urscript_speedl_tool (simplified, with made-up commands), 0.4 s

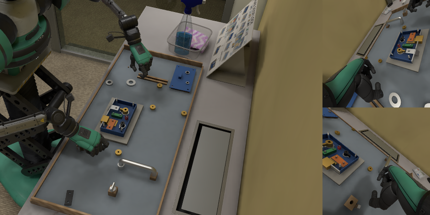R -165 1017 746, 1 99 10, 99 0 -13, 19, tips 17 23 106, 17 71 107, 6 44 74, -10 40 66, -22 39 60. L -19 977 1122, -1 100 0, -63 -1 78, 16, tips 17 -25 107, 17 -69 108, 6 -43 74, -10 -40 66, -22 -39 59. Base. Camera 1838, 6 72 69, 100 -8 0

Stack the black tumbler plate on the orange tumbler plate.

right: speedl(in_tool([-0.230, -0.052, 0.003, 0.02, -0.13, -0.21]), a=5)
right: rq_move(204)
right: set_thumb([0.000, 0.000, 0.000])
right: set_index([0.000, 0.000, 0.000])
right: set_middle([0.000, 0.000, 0.000])
right: set_ring([0.000, 0.000, 0.000])
right: set_little([0.000, 0.000, 0.000])
left: speedl(in_tool([0.000, 0.000, 0.000, 0.00, 0.00, 0.00]), a=5)
left: rq_move(212)
left: set_thumb([0.000, 0.000, 0.000])
left: set_index([0.000, 0.000, 0.000])
left: set_middle([0.000, 0.000, 0.000])
left: set_ring([0.000, 0.000, 0.000])
left: set_little([0.000, 0.000, 0.000])
set_base([0.000, 0.000, 0.000])
